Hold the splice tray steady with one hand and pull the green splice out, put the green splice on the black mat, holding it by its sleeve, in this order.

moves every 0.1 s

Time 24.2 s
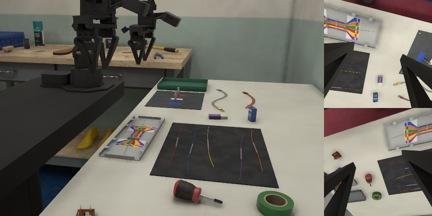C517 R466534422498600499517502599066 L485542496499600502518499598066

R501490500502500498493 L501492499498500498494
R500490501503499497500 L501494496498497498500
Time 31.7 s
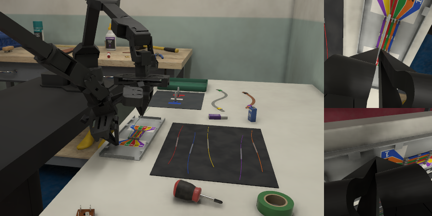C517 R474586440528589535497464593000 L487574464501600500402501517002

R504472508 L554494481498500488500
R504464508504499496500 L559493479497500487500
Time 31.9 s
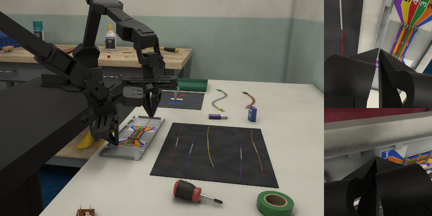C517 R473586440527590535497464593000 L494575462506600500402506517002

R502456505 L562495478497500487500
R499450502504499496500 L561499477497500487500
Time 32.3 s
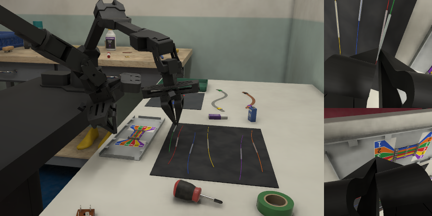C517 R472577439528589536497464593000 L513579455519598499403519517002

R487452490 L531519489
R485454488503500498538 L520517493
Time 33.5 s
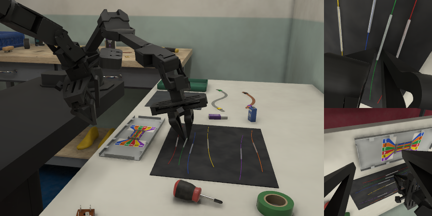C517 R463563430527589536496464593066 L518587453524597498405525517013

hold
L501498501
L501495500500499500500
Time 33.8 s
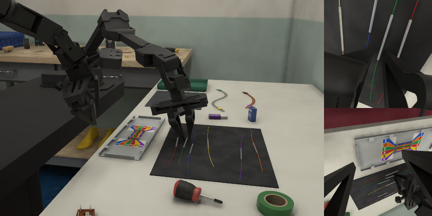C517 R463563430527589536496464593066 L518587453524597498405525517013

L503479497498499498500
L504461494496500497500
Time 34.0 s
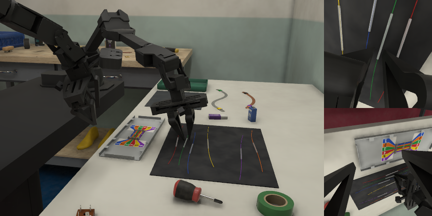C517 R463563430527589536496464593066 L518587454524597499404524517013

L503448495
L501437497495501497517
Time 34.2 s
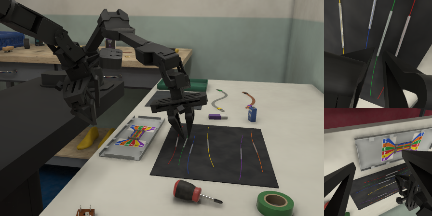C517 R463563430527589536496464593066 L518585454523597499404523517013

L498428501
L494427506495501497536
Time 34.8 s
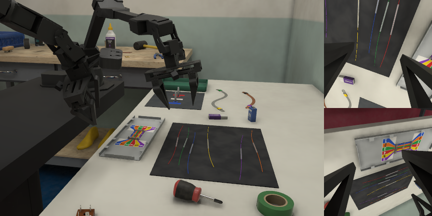C517 R463563430527589536496464593066 L514565460524597498404524517066

L493466504
hold
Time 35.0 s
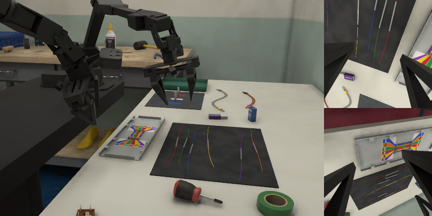C517 R463563430527589536496464593066 L513563461524597498405524517066

hold
L499478497
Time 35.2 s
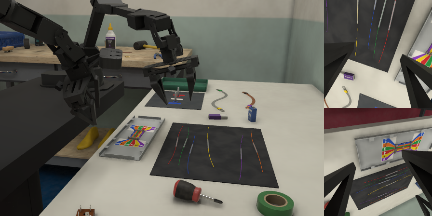C517 R463563430527589536496464593066 L512563461524597498404524517066

hold
hold
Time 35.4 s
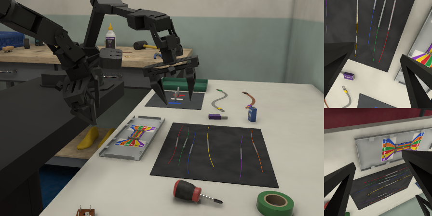C517 R463563430527589536496464593066 L512563462524597498404524517066

hold
hold
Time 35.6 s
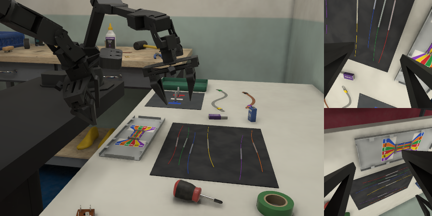C517 R463563430527589536496464593066 L512563462524597498404524517066

hold
hold
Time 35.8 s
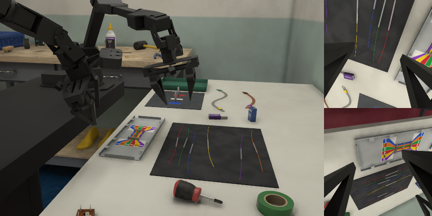C517 R463563430527589536496464593066 L512563462524597498404524517066

done
